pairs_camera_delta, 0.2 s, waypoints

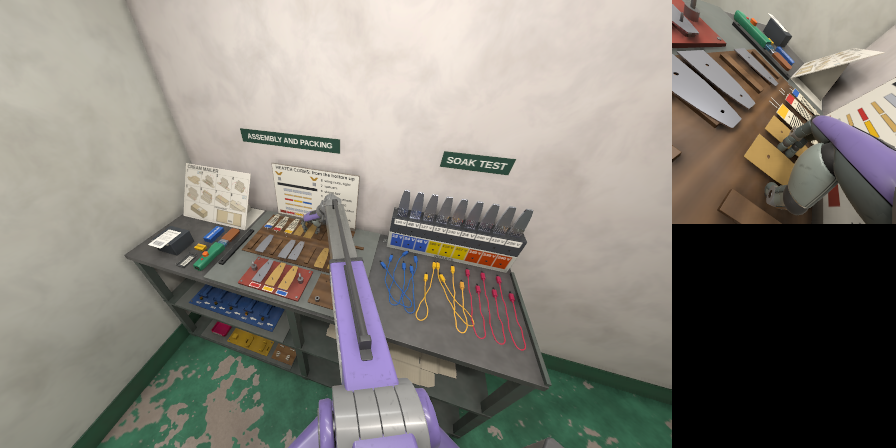R -129 34 1214, -1 74 68, -95 -22 22, 45, tips 15 18 122, 24 77 123, 7 78 123, -9 31 78, -19 32 70. Base. Camera 1618, 0 -78 -62

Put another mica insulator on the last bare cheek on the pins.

position x=-2 y=+5 z=-5 rotation rx=-2.5 ry=-0.3 rz=+0.4 grip=+1 thumb thumb_x=+1 thumb_y=+0 thumb_z=-1 index index_x=+0 index_y=+0 index_z=+0 middle middle_x=+0 middle_y=+0 middle_z=+0 ring ring_x=+0 ring_y=+0 ring_z=+0 little little_x=+0 little_y=+0 little_z=+1 | base forward=+0 left=+0 turn_left=+0.0
